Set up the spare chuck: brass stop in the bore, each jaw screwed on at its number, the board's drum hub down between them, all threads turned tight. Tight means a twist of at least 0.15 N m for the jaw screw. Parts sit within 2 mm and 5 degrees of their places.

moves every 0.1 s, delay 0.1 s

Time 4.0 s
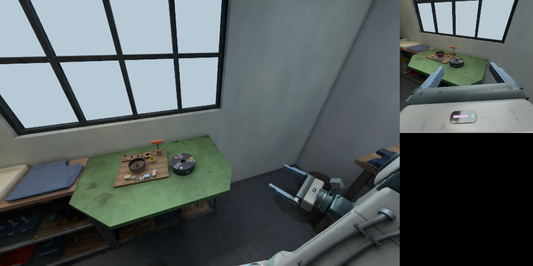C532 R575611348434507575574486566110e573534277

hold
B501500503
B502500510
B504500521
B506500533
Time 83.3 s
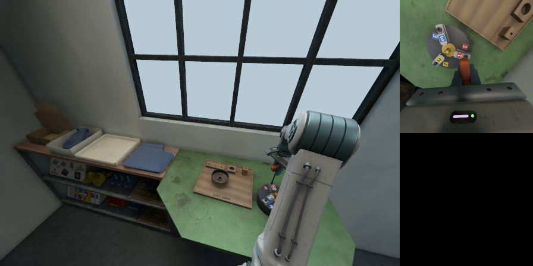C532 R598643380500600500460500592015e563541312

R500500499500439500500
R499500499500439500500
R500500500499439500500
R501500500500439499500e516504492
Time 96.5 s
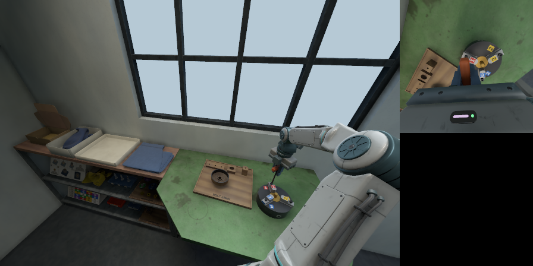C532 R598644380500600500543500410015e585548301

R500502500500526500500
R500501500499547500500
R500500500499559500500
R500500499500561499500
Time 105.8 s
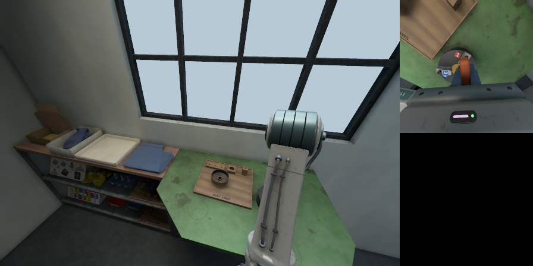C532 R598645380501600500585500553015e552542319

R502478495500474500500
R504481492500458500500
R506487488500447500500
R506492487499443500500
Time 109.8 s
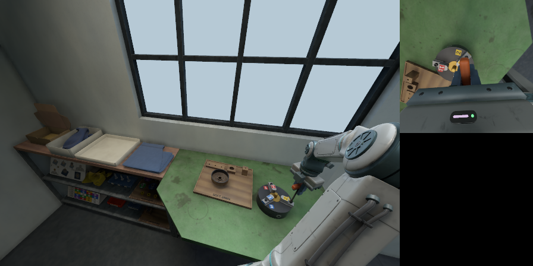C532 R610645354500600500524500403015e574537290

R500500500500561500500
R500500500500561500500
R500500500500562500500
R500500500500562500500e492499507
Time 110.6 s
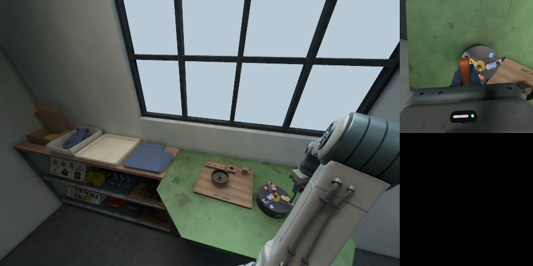C532 R610645354500600500400500492015e566535296

R500500500500562500500
R500500500501562500500
R500500500501561500500
R500500500501561500500
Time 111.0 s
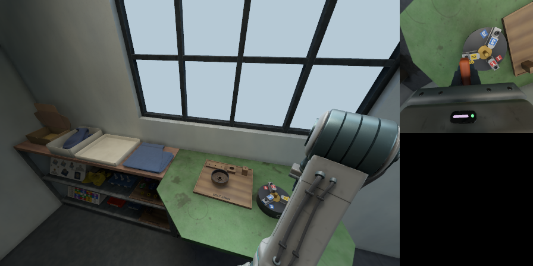C532 R610645354500600500431500573015e562535300

R500500500501562500500
R500500500501562500500
R500500500501562501500
R500500500500561501500e494501507
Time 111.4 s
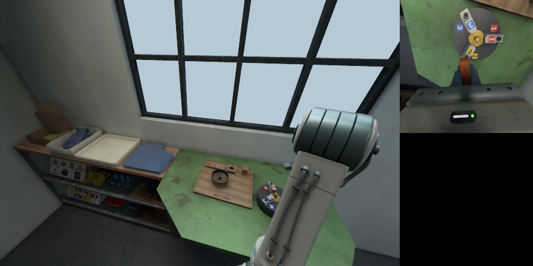C532 R610645354500600500512500599015e558535303

R500500501500561500500
R499500501500562500500
R499500500501562500500
R500500500501562500500
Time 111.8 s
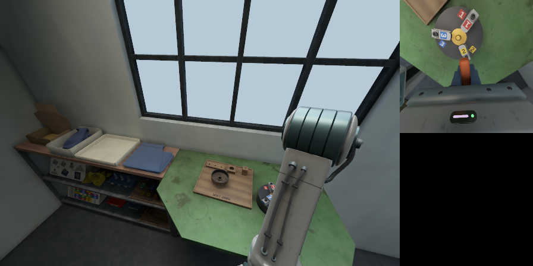C532 R610645354500600500585500553015e555536307

R500500501501562500500
R500500501500557501500
R500500501500537500500
hold
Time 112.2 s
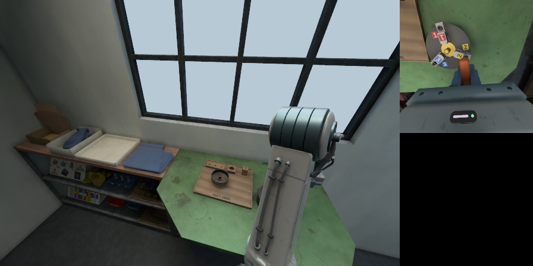C532 R610645354500600500597500474015e550537311

hold
R500500500501500500500
R500499500
R500496499501496500500
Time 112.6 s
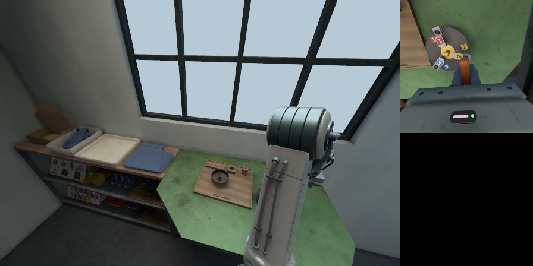C532 R610645354500600500595500468015e550537312

R500493499500489500500
R500494499500470500500
R500498500500451500500
R500500500500441500500
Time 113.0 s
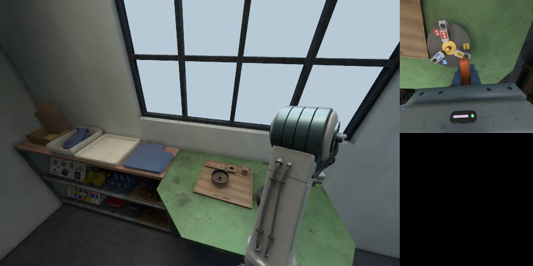C532 R610643354500600500600500498015e550536310

R500500499499440500500e512497488
R500499499499440500500
R500499500500439500500
R500500500500439500500
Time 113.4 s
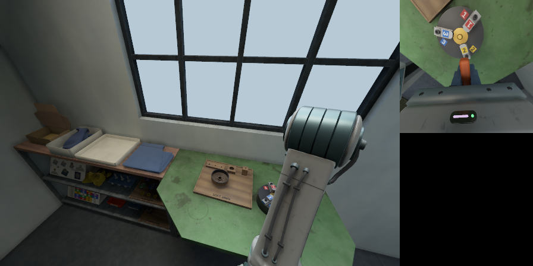C532 R610643353500600500567500574015e555535306

R500500500500439500500
R500500500500439500500
R500500500500439500500
R500500500500439499500
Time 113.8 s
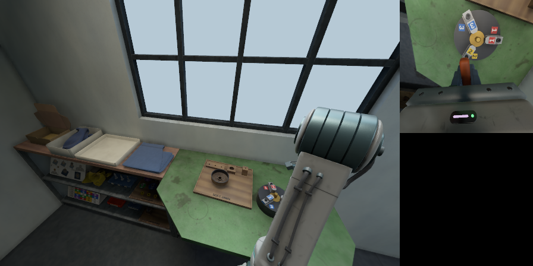C532 R610643354500600500486500599015e558535302

R501500500500439499500
R500500500500439499500
R500500501499439500500
R500500501499439500500
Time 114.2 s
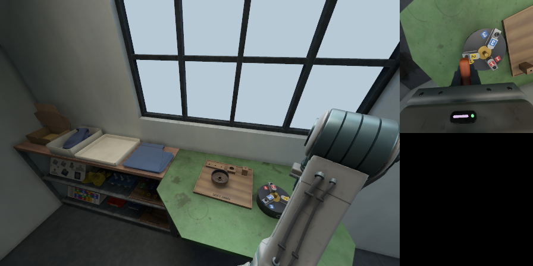C532 R610643354500600500415500553015e561535299

R500500500500439500500e511501491
R500500500500439500500
R500499500500439499500
R500500501500439499500
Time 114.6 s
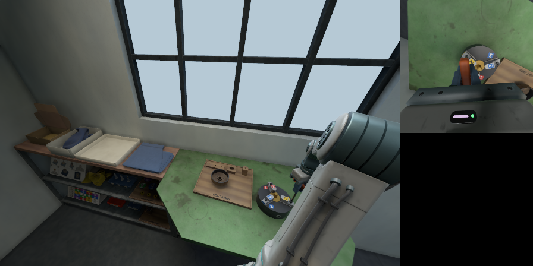C532 R610643354500600500405500468015e565535296

R500500500500439500500
R500500499500439500500
R500500500500439500500
R499500500500439499500e513503490
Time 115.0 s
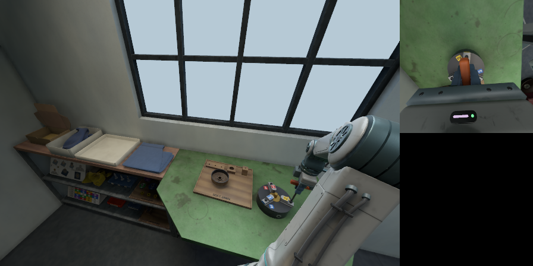C532 R610643354500600500464500407015e569536293

R500500500500443499500
R500501499500463500500
R500503500
R499504501
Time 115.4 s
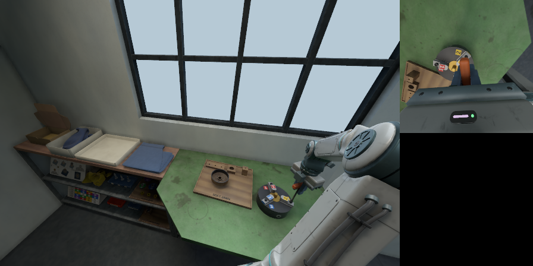C532 R610643354500600500528500404015e573537289

R500504501500506500500
R500502500500526500500
R500501500500548500500
R500500500500559500500
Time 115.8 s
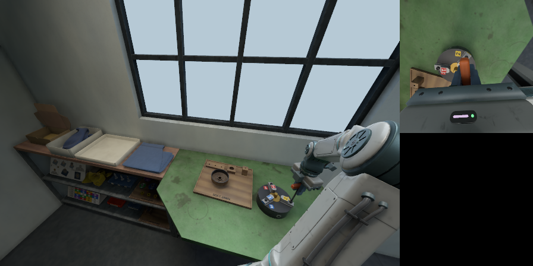C532 R610645354500600500504500400015e573537291

R500500500500561500500
R500500500500561500500
R500500500500562500500
R500500500500562500500
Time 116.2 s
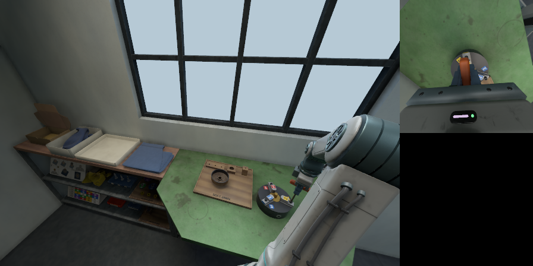C532 R610645354500600500426500433015e569536294

R500500500500562500500
R500500499500561500500
R500500499501561500500
R500500499501562500500
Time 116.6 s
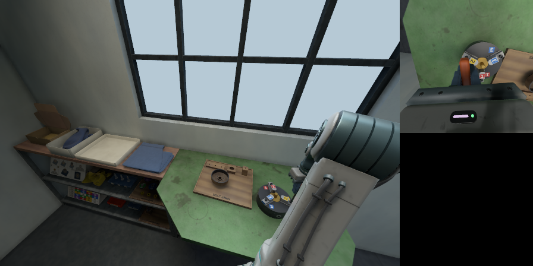C532 R610645354500600500401500514015e564535298

R500500500500562500500
R500500500500561501500
R500500500500561501500
R500500499500562500500
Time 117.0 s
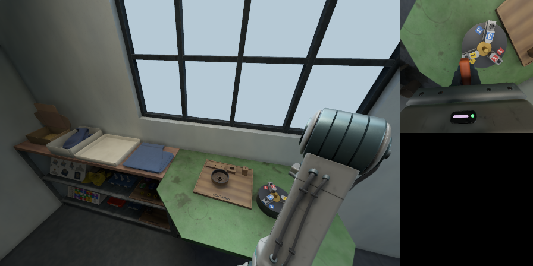C532 R610645354500600500448500586015e560535301

R500500499500562500500e493500506
R500500499500562500500
R500500499500562500500
R499500500500562500500
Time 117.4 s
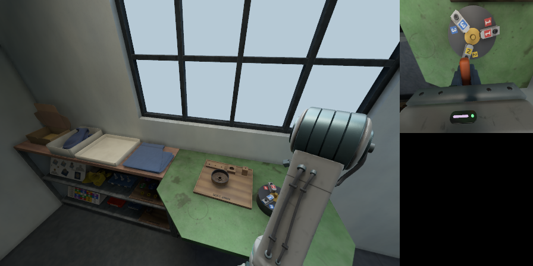C532 R610645354500600500534500594015e557536305

R499500500500561500500
R500500499500561501500
R500500500500562501500
R499500500500562500500
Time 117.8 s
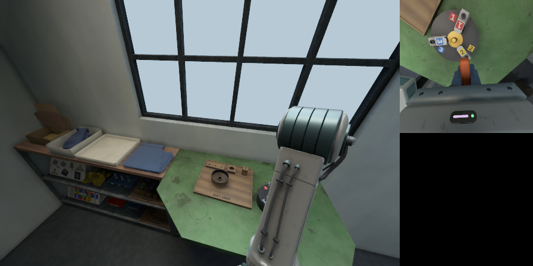C532 R610645353500600501594500534015e553536308

R499500500499557500500
R499500499500537500500
R500500499500515501500
hold
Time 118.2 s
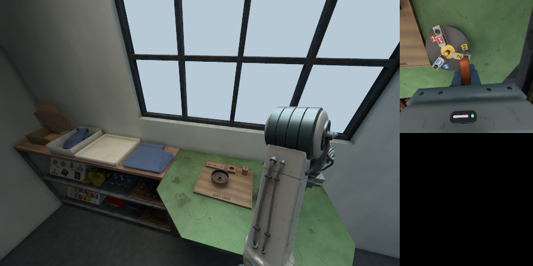C532 R610645353501600500595499469015e549538313

hold
R499496499499496500500
R499493499499489500500
R500494499499470500500
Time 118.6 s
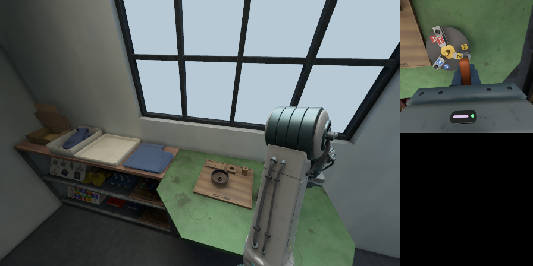C532 R610644353501600500596500472015e549537312

R501497500500451500500
R500499500500441500500
R500500500500439500500e512497487
R500500500500439500500
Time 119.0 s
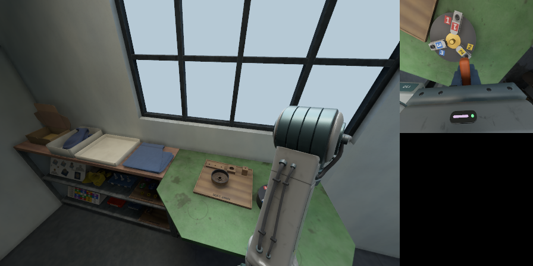C532 R610643353500600500592500539015e551536309

R501500500500440500500
R500500500500439500500
R500500500500439500500
R500500500500439500500
